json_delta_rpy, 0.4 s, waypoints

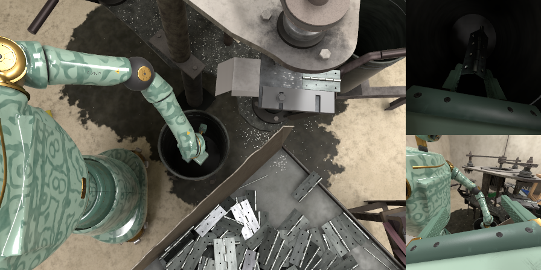R 350 -274 1170, -10 99 -7, 95 12 28, 110. L 460 133 585, -2 2 -100, 76 -65 -3, 46. Camera 505 -49 1743, -1 22 -98, 100 -3 -1

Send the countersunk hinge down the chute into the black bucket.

{"right": {"position": {"x": 1.5, "y": -1.0, "z": -45.2}, "rotation": {"roll": 0.1, "pitch": 0.4, "yaw": 0.0}}, "left": {"position": {"x": -0.1, "y": -0.1, "z": -46.3}, "rotation": {"roll": 0.0, "pitch": 0.3, "yaw": 0.0}, "grip": 0.36}}
